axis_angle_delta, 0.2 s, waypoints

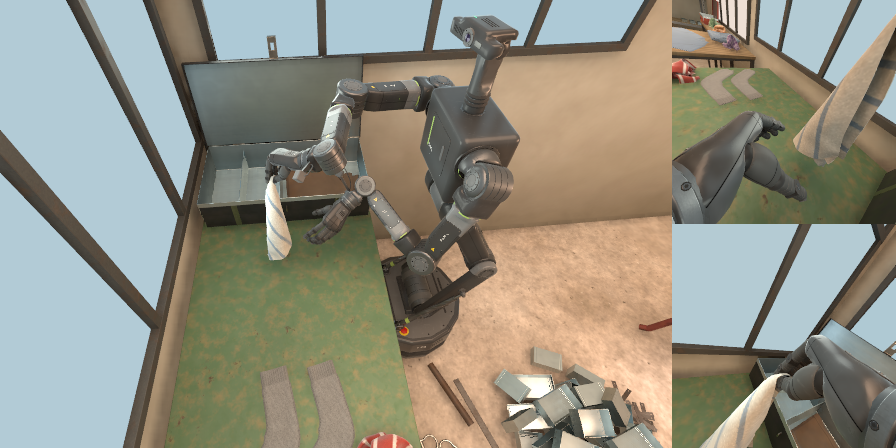R 590 71 1208, 44 -11 -89, 69 -59 42, 0, tips 15 44 123, 22 51 126, 4 50 127, -13 47 122, -28 49 109. L 482 80 997, 73 -25 -64, -32 -95 0, 94, tips 15 8 124, 21 -101 126, 4 -101 126, -13 -102 122, -28 -100 105. Base. Camera 497 860 1933, -8 -63 -77, -99 12 0

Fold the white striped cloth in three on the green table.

right position: 0.3 0.1 -0.1; rotation: -0.88 -0.44 -0.14 7.1; thumb: 0.6 3.5 -2.1; index: -0.4 -2.3 -1.2; middle: 0.2 -1.4 -0.8; ring: 0.0 0.1 0.0; little: 0.0 0.0 0.0
left position: 0.0 0.0 0.0; gripper: 9.4; thumb: 0.0 0.0 0.0; index: 0.0 0.0 0.0; middle: 0.0 0.0 0.0; ring: 0.0 0.1 0.0; little: 0.0 0.0 0.0
